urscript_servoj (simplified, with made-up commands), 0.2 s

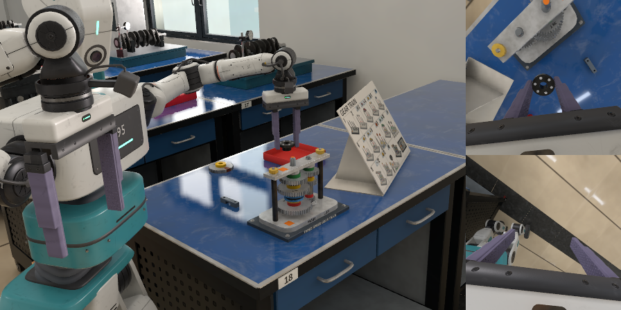R joints -3 122 33 101 -52 108 -153, 333 -384 398, 0 0 -100, 0 -100 0, 128. L joints 65 92 -55 90 -89 100 -60, 354 581 183, 0 1 -100, -85 -52 0, 48. Torso joints 356. Base. Camera 769 -944 731, -34 88 -34, 94 34 -6
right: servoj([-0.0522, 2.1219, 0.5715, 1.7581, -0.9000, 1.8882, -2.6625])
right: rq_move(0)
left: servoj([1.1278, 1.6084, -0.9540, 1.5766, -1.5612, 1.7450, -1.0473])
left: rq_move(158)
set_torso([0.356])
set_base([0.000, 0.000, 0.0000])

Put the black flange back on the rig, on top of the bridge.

right: servoj([-0.0509, 2.1199, 0.5710, 1.7584, -0.9004, 1.8887, -2.6628])
left: servoj([1.1861, 1.5219, -0.8754, 1.6292, -1.5726, 1.8840, -0.9688])
left: rq_move(179)
